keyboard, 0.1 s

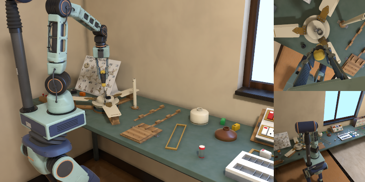R -223 432 1628, -1 100 7, 100 1 1, 31. Base. Camera 689, -1 31 95, 100 3 0

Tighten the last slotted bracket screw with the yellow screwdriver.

> w1 e12 x9
